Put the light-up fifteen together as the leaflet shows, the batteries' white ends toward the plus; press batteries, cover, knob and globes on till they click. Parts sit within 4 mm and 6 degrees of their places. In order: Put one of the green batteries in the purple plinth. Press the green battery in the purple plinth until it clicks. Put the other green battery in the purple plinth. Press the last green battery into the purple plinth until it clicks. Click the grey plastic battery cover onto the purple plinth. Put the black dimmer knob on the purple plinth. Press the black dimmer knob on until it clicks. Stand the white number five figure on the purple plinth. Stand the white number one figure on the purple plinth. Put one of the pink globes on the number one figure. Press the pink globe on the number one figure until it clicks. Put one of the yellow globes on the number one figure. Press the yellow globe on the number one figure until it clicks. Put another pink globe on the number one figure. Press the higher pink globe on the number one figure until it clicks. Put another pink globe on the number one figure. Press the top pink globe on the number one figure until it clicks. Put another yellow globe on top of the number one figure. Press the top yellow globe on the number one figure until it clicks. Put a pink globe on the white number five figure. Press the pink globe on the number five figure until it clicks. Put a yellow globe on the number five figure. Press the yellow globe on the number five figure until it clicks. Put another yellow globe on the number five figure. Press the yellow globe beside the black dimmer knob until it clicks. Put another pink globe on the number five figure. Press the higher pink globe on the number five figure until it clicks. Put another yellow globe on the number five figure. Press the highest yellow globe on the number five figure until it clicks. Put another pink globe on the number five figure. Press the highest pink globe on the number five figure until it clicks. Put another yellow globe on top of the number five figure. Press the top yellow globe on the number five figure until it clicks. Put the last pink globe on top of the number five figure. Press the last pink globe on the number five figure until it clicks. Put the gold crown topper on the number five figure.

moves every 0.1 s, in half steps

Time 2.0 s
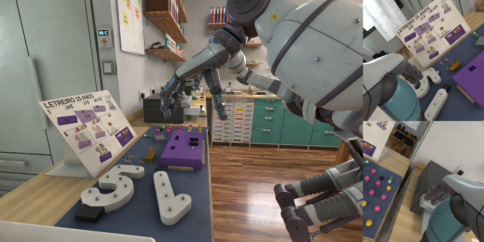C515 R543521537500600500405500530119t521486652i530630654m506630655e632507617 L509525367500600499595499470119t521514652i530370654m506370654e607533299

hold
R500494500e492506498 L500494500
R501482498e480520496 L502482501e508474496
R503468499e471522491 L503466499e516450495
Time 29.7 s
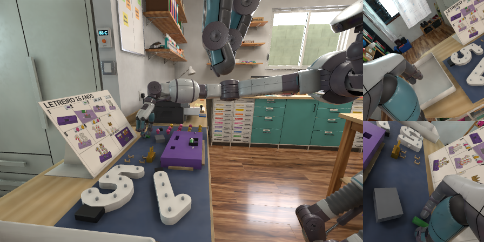C515 R453578476499600499452498412010t521537653i523579655m509554593e573525515 L526495293500600499599500486119t521514652i530370654m506370654e646484242

R500504500
R500506500
hold
Ri500501499
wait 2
Rt500501500i500500501
Rt500504501i500498501
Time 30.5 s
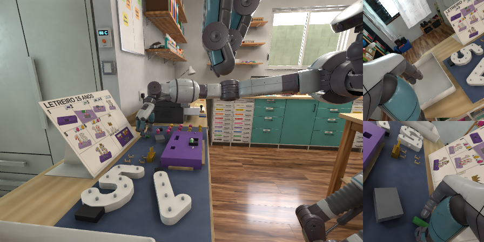C515 R453578476499600499452498412010t521537653i523580654m509554593e573525515 L526495293500600499599500486119t521514652i530370654m506370654e646484242

Rt500504500i500497500
Rt500505500i500495500
Rt500507500i500494500
hold
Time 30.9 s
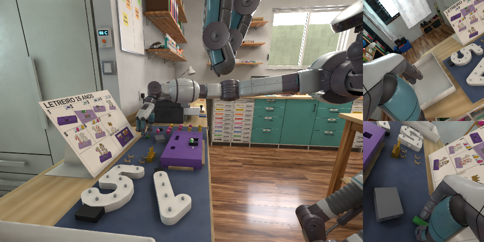C515 R454578476499600499452499412005t521539654i524575655m509554593e573525515 L526495293500600499599500486119t521514652i530370654m506370654e646484242

Rt500507499i501494500
Rt500509499i501494500
Rt500510499i501494500
Rt500506498i500497499
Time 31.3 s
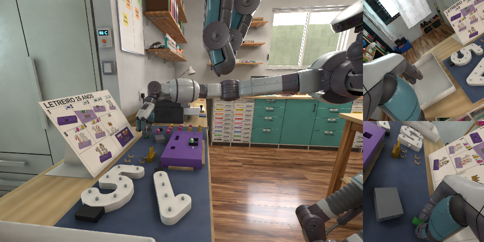C515 R454578476499600499452499412001t521541655i524571656m509554593e573525515 L527495293500600499599500486119t521514652i530370654m506370654e646484242

Rt501509497i501494498m500500498
Rt501509496i501494497m500499496
R496508501t501510497
R487504508m500500496
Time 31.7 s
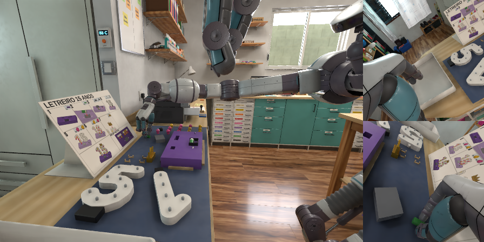C515 R453578477499600499452499412000t522542654i524570655m509554590e573525515 L527495293500600499599500486119t521514652i530370654m506370654e646484242

R478502513m500500496
R483502508
Rt500507498i501493498m500501497
R500502502
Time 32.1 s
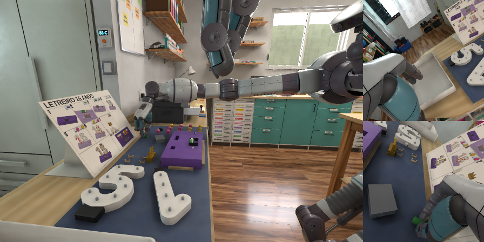C515 R450578478499600499452498412000t521543654i524571655m509554586e571524511 L526496293500600499599500486119t521514652i530370654m506370654e646484242

hold
Rt501505499i501495499
Rt500502500i500498500
Rt500499500i500501500
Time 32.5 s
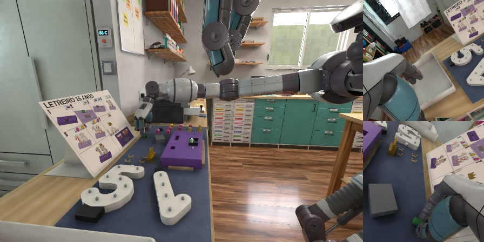C515 R451578478499600499452498412000t521543654i524572656m509555584e571524511 L526495293500600499599500486119t521514652i530370654m506370654e646484242

Rm500500501
Rt501499500
Rt501499500i500501500
Rt500496500i499503500
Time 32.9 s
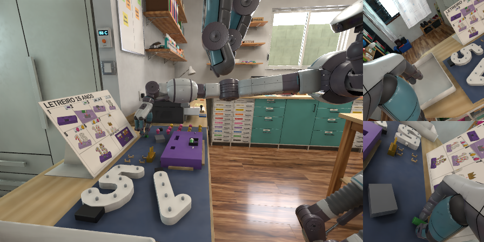C515 R451578478499600499452498412002t521542654i524573655m509555585e571524511 L526495293500600499599500486119t521514652i530370654m506370654e646484242

Rt501492499i499508499m500499502
Rt501492499i499509499m500499504
Rt500493499i499509499m500499504
R498496500t500495500i500503500m500499504
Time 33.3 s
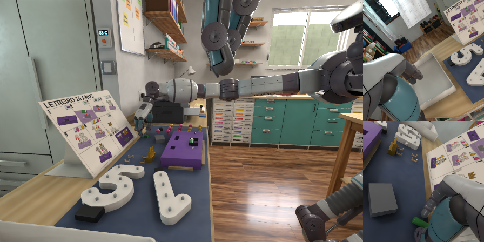C515 R451579478499600499452498412012t522535652i523581654m509554589e571524511 L526495293500600499599500486119t521514652i530370654m506370654e646484242

R498472500t500499500i500502500m500501504
R500450500t500505500i500496500m500501502
R502460500t501510499i501493499m500501497
Rt500501501i500500501m499500501
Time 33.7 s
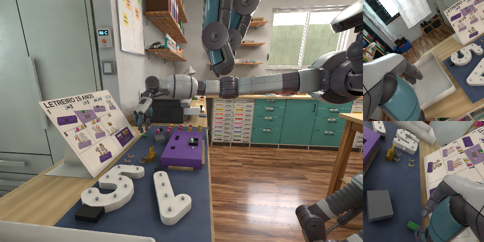C515 R450571479499600499452498412009t522537652i523579654m509554591e571521512 L526495293500600499599500486119t521514652i530370654m506370654e646484242

R500500500500500500500
Rt499500500i500499500m500500502
Rt500499500i500499500m500500501
L500502500
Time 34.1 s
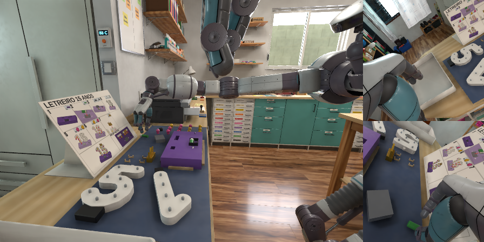C515 R450572479499600499452498412009t522538653i524579655m508554592e571521512 L526495293500600499599500486119t521514652i530370654m506370654e646484242

L500504498
L497510496502500500500
L495514497504500499500e496516499
L495520497504500499500e499522496
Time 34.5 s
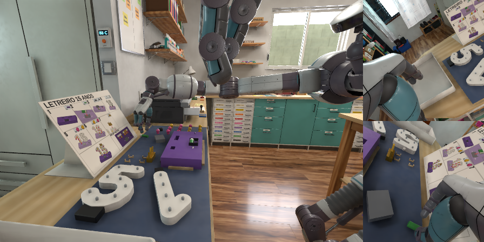C515 R450572478499600499452498412010t522537653i524580655m508554593e571521512 L526498293501600501599500486119t521514652i530370654m506370654e646487242

L493524497504500499500
L492528499504502499500e492534497
L490536499506502497500e490540497
L486538504506502499500e488542498
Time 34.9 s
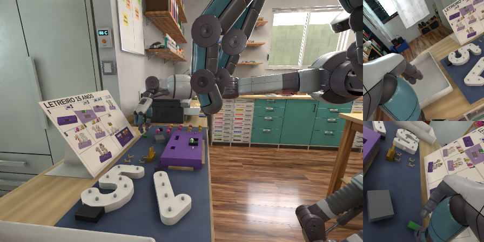C515 R451572479499600499452498412010t522536653i524580655m508554593e571521512 L524504293501600505599499485119t521514652i530370654m506370654e644494241

R498498500 L483538508506502499500e482544501
L482542515506504499500e472546504
Re500498500 L479546521506506497500e470550504
L476544530506506499500e463552509
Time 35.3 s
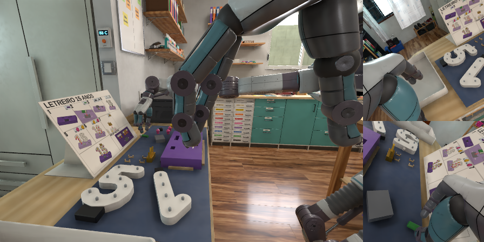C515 R450571478499600499452498412010t522536653i524580655m508554593e571521512 L520513297503600509598499482119t521514652i530370654m506370654e639504242

L473542538506508499500e457550512
R500502500 L470546547506510499500e454546515
L467540555506510499500e452546517
L469536563504512499500e448540519
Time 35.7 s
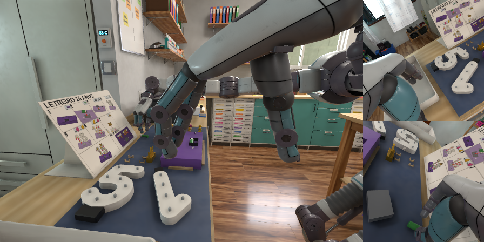C515 R450572478499600499452498412010t522536653i524580655m508554593e571521512 L513522308504599514597499475119t521514652i530370654m506370654e629515245

L467530569502512500500e447534522
L466528575500514500500e439532527
L467524581500514502500e436526531
L469520583500514502500e440520531
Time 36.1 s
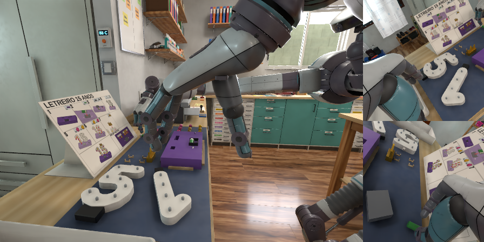C515 R450571478499600499452498412010t522536653i524580655m508554593e571520512 L507527322505599513594499466119t521514652i530370654m506370654e616522250

L472514587498516502500e438512533
L474508587497516505500e438508535
L478504586497516505500e442504534
L482502585497516505500e446500534
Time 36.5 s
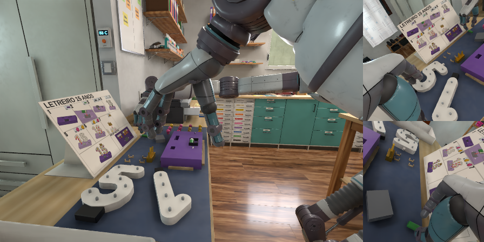C515 R450572478499600499452498412010t522536653i524580655m508554593e571521512 L501530342505599510589500454119t521514652i530370654m506370654e603524258

L483500581495514505500e446494536
L486498575495512505500e452492533
L490496570494512503500e456488530
L491494564494512503500e458484530
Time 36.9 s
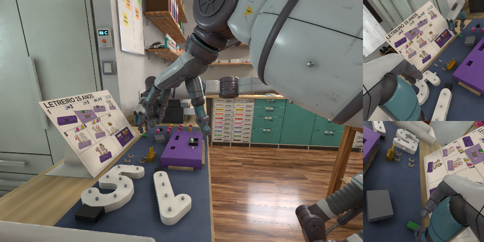C515 R450572478499600499452498412010t522536653i524580655m508554593e571521512 L498529358503600505584500445119t521514652i530370654m506370654e591522265

L492494556495510505500e467486525
L495494547497508505500e473490522
L497494539497506505500e476490519
L499496533496506503500e480490517
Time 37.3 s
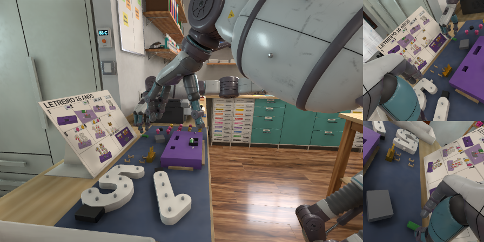C515 R450572478499600499452498412010t522536653i524580655m508554593e571521512 L497528367501600501581500441119t521514652i530370654m506370654e585519271

L497496523498504502500e486492512
L498498514e489496510
L499500506500502500500e496496503
Le500496500
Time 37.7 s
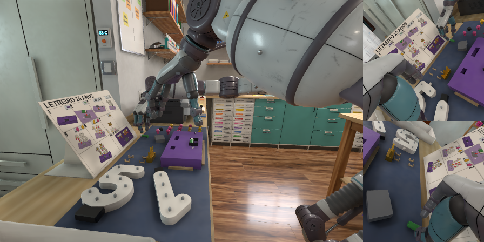C515 R450571479499600499452498412010t522536653i524580655m508554593e571521512 L496528370500600500579500439119t521514652i530370654m506370654e582518273

hold
hold
hold
Li499500500m500502500
Li497500500m500524498
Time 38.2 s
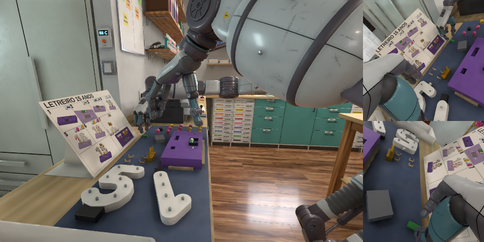C515 R450572478499600499452498412010t522536653i524580655m508554593e571521512 L496528370500600500579500439119t521514652i529370654m506371654e583518272

Li494500500m500554482
Li493500499m502567454
Lm503550448
Lm502523462
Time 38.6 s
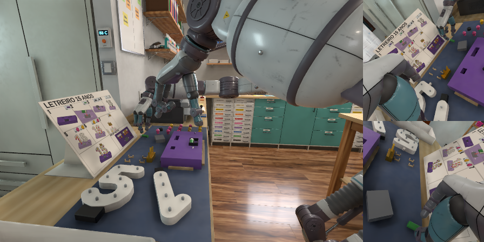C515 R450571478499600499452498412010t522536653i524580655m508554593e571521512 L496528370500600500579500439085t521514652i522374654m508443607e583518272

Lm501506484
Lm500502492
Li499501500m500500494
R513494504500502500500 L494504515t500497501i499504500
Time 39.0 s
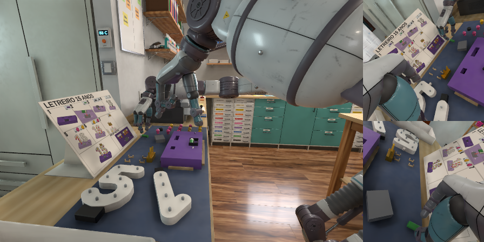C515 R451571478499600499452498412010t522536653i524580655m508554593e571521512 L496528370500600500579500439082t521514652i522377655m508446594e583518272

R536484513500506500500 L483510539500498500500t500493501i500507500
R562472526500512500500 L472520571498496502500t500490501i500507499
R584462535498516500500e576500625 L463526598498494502500t500489501i500507499
R596454537498518500500e588492625 L457532611500492502500t500490500i500507499
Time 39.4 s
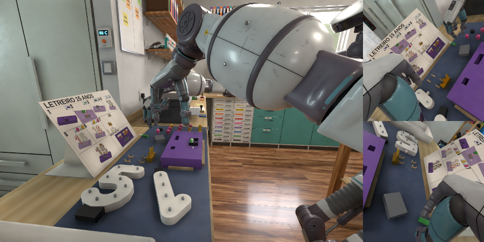C515 R464565484498600500444499417010t522536653i524580655m508554593e582522532 L489532387500600500581500442066t522502653i521387655m508445593e574520282

R604450538498518500500e593488616 L452534616500492502500t500490500i500508500
R608450535498520498500e596484604 L450536618500492502500t500489500i500510500
R608448537498522498500e596480593 L450536620500492502500t500489500i500511500
R609448539498520498500e597478583 L450536620500494502500t500489500i500505500
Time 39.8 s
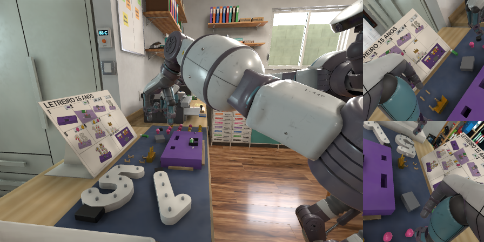C515 R484555490497600500433499426010t522536653i524580655m508554593e602518555 L480539408500600500584500446050t522491653i522397655m508445593e560523303

R607448539497520496500e595476573 L451536622501494504500t500490500i500505500
R607446539497520496500e596474565 L449534622501492504500t500499500i500504500m500500499
R606448537498520498500e597474559 L450536620501492504500t500490499i501516498m500500497
R607448539500520498500 L450536620501492504500t500501500i500501500m501500500
